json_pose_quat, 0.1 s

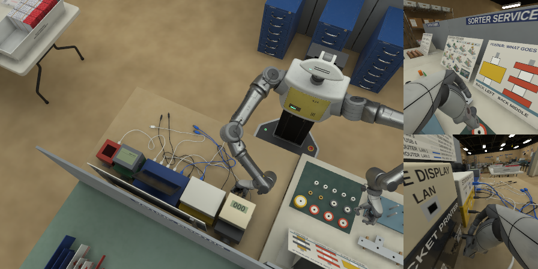R 693 -135 37, 62 -5 -78, -9 -100 0, 0, tips 18 41 122, 21 61 123, 7 49 67, -11 46 60. L 558 459 223, 46 -27 -85, -50 -87 0, 12, tips 16 -31 122, 18 -71 123, 7 -47 80, -11 -43 71. Base. Camera 1136 -30 1838, -36 -24 -90, -46 89 -5
{"right": {"position": [0.693, -0.135, 0.037], "rotation": [0.015, 0.943, -0.040, 0.331], "gripper": 0.000, "thumb": [0.018, 0.041, 0.122], "index": [0.021, 0.061, 0.123], "middle": [0.007, 0.049, 0.067], "ring": [-0.011, 0.046, 0.060]}, "left": {"position": [0.558, 0.459, 0.223], "rotation": [0.072, 0.928, -0.247, 0.269], "gripper": 0.012, "thumb": [0.016, -0.031, 0.122], "index": [0.018, -0.071, 0.123], "middle": [0.007, -0.047, 0.080], "ring": [-0.011, -0.043, 0.071]}, "base": [0.000, 0.000, 0.000]}

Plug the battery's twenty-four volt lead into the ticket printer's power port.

{"right": {"position": [0.694, -0.135, 0.037], "rotation": [0.015, 0.942, -0.040, 0.332], "thumb": [0.023, 0.065, 0.110], "index": [0.024, 0.038, 0.108]}, "left": {"position": [0.559, 0.459, 0.222], "thumb": [0.017, -0.031, 0.122]}}
